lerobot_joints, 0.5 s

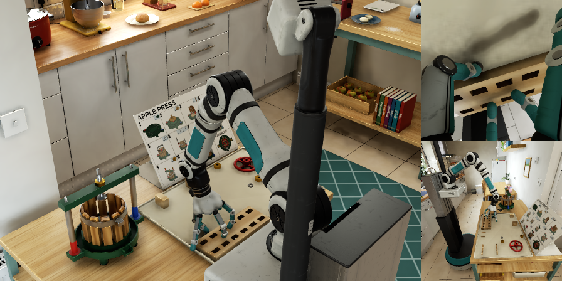R joints 15 55 100 -17 43 158, 483 -168 35, -32 -12 -94, -88 -34 34, 66, tips 0 -39 143, 113 -37 129, 24 34 144, -24 34 144, -111 -36 131. Torso joints 864. Base. Camera -493 864 1251, 60 -61 -52, -72 -70 0
{"j1.pos": 15.5, "j2.pos": 55.0, "j3.pos": 99.5, "j4.pos": -17.0, "j5.pos": 42.9, "j6.pos": 157.8, "grip.pos": 42, "thumb_x.pos": 0.0, "thumb_y.pos": -39.3, "thumb_z.pos": 143.4, "index_x.pos": 113.1, "index_y.pos": -36.6, "index_z.pos": 128.8, "middle_x.pos": 24.5, "middle_y.pos": 33.9, "middle_z.pos": 144.3, "ring_x.pos": -24.3, "ring_y.pos": 34.0, "ring_z.pos": 144.5, "little_x.pos": -111.2, "little_y.pos": -36.1, "little_z.pos": 130.8, "t1.pos": 863.6, "forward.pos": 0.0, "left.pos": 0.0, "turn_left.pos": 0.0}

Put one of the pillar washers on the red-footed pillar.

{"j1.pos": 13.8, "j2.pos": 58.3, "j3.pos": 91.9, "j4.pos": -15.1, "j5.pos": 47.5, "j6.pos": 157.2, "grip.pos": 45, "thumb_x.pos": 0.0, "thumb_y.pos": -46.3, "thumb_z.pos": 145.1, "index_x.pos": 113.0, "index_y.pos": -36.4, "index_z.pos": 128.9, "middle_x.pos": 24.6, "middle_y.pos": 34.6, "middle_z.pos": 144.5, "ring_x.pos": -24.5, "ring_y.pos": 34.4, "ring_z.pos": 144.4, "little_x.pos": -112.9, "little_y.pos": -36.7, "little_z.pos": 129.3, "t1.pos": 863.4, "forward.pos": 0.1, "left.pos": 0.0, "turn_left.pos": 0.0}
